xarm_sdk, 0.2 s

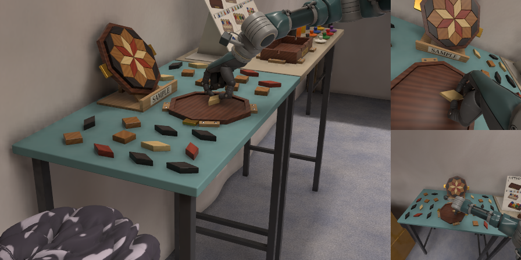R 624 -80 16, 2 19 -98, 92 -38 -6, 11, tips 18 28 107, 18 64 108, 6 45 62, -10 42 56, -22 42 51. Base. Camera 158 1147 479, 36 -85 -39, -92 -40 1
arm.set_servo_cartesian([623.8, -79.6, 15.8, -176.6, -10.5, 67.0])
arm.set_gripper_position(102)
arm.move_thumb(17.6, 27.8, 106.8)
arm.move_index(17.6, 63.8, 107.9)
arm.move_middle(6.3, 44.8, 62.5)
arm.move_ring(-10.4, 42.2, 55.9)
arm.move_little(-22.0, 41.8, 50.6)
base.move(0.0, 0.0, 0.0)

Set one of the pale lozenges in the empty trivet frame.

arm.set_servo_cartesian([623.9, -79.8, 15.3, -176.6, -10.5, 66.9])
arm.set_gripper_position(0)
arm.move_thumb(15.6, 29.8, 104.8)
arm.move_index(18.6, 59.8, 106.9)
arm.move_middle(6.3, 44.9, 62.4)
arm.move_ring(-10.6, 42.5, 55.9)
arm.move_little(-21.6, 41.8, 50.4)
